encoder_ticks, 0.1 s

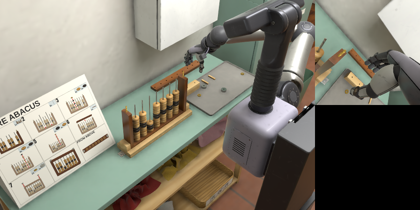R joints 147 68 44 126 -100 -64 58, 459 -194 217, -2 1 -100, 100 -1 -2, 56, tips 12 5 104, 18 74 105, 4 74 105, -11 74 102. Torso joints 721. Base. Camera -312 753 1086, 54 -52 -66, -69 -72 0
3715,2821,2552,3485,911,1320,2710,56,12,5,104,18,74,105,4,74,105,-11,74,102,721,0,0,2048

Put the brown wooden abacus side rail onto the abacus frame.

3646,2865,2508,3428,840,1388,2647,57,12,5,105,18,73,105,4,73,105,-11,74,102,721,0,0,2048
